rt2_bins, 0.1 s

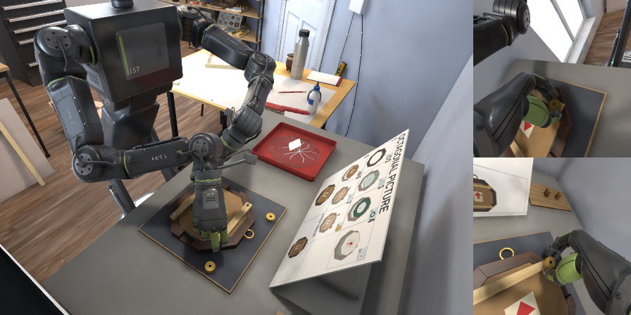R 596 -179 55, 1 0 -100, 77 -64 0, 23, tips 14 28 124, 24 65 125, 6 66 125, -10 43 56, -22 42 51. L 435 -60 55, 0 0 -100, 50 87 0, 23, tips 15 -28 125, 25 -67 125, 6 -65 125, -10 -43 56, -22 -42 51. Base. Camera 879 -453 632, -50 59 -64, 74 67 4

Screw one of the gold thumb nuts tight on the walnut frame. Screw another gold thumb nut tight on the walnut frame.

0 128 128 129 128 128 158 187 128 128 128 128 128 128 128 128 128 128 128 129 128 128 129 128 128 129 128 128 161 185 128 128 128 128 128 128 128 128 128 128 128 129 128 128 129 128 128 128
